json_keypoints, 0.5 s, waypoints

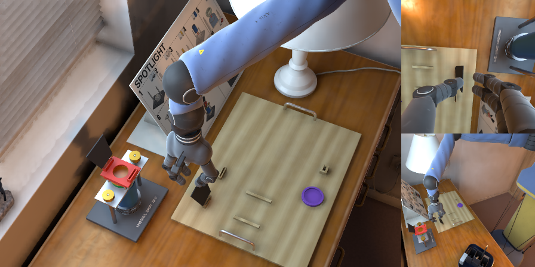R 771 -351 867, -1 0 -100, 100 -5 -1, 18, tips 0 -21 176, 15 19 178, -15 20 178. Base. Camera 406 408 2222, 24 -53 -81, -92 -39 -1
{"arm": {"points": [772.6, -351.3, 986.7, 751.9, -350.0, 867.0, 790.0, -351.9, 866.5], "thumb": [0.0, -21.1, 176.3], "index": [15.2, 19.3, 177.7], "middle": [-15.2, 19.6, 178.2]}, "base": [0.0, 0.0, 0.000]}

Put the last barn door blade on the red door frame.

{"arm": {"points": [747.1, -352.3, 943.2, 726.6, -350.9, 823.5, 764.4, -352.8, 823.0], "thumb": [0.0, -21.2, 176.3], "index": [15.2, 19.4, 177.7], "middle": [-15.2, 19.7, 178.2]}}
